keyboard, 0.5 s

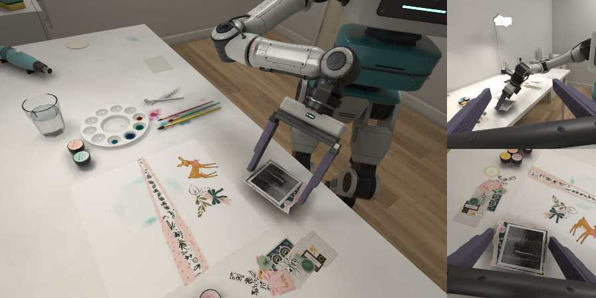R 145 454 361, -37 81 -45, -77 0 64, 115. L 528 207 395, -96 7 26, 26 -5 96, 128. Camera 497, 5 71 70, 100 -7 0

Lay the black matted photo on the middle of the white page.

R> a13 r8 s2 e1 x4
